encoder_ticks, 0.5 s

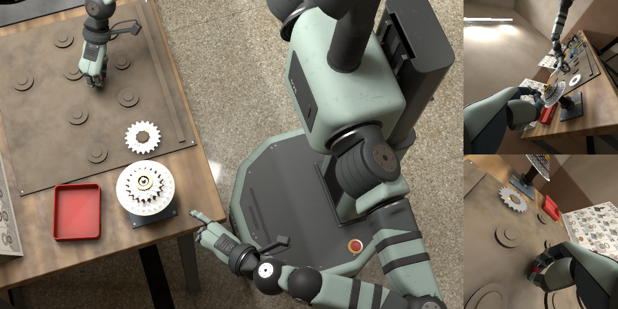R joints 119 56 41 93 27 -22 -96, 530 -282 878, 0 0 -100, 61 79 0, 9, tips 15 29 104, 21 49 105, 5 50 106, -8 36 48. L joints 122 95 63 133 30 -15 -96, 406 207 998, 27 -39 -88, -50 72 -48, 0, tips 27 -65 79, 24 -93 102, 4 -34 54, -8 -32 49. Torso joints 697. Base. Camera 500 597 2453, -13 -35 -93, -95 31 1
3397,2685,2515,3108,2351,1793,952,9,15,29,104,21,49,105,5,50,106,-8,36,48,3439,3130,2760,3565,2395,1873,955,0,27,-65,79,24,-93,102,4,-34,54,-8,-32,49,697,0,0,2048

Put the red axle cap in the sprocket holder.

3389,2684,2513,3107,2344,1797,951,0,15,35,103,19,47,104,5,46,104,-8,36,48,3439,3130,2760,3565,2395,1873,955,0,28,-66,80,24,-93,102,4,-34,54,-8,-32,50,697,0,0,2048
